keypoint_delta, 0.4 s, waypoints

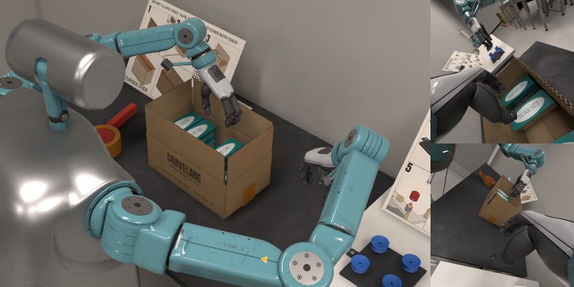R 219 957 1002, 0 100 1, -48 -1 88, 57, tips 15 11 124, 21 82 125, 4 83 126. L 8 972 1290, 2 100 2, -73 0 68, 57, tips 15 -10 124, 21 -82 125, 4 -84 126. Base. Camera 1984, 0 64 77, 100 0 0

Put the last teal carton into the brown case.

R500500500t500500500m500500500 L457453557476501494540497535t500509500i500490500m500492500 B500500500
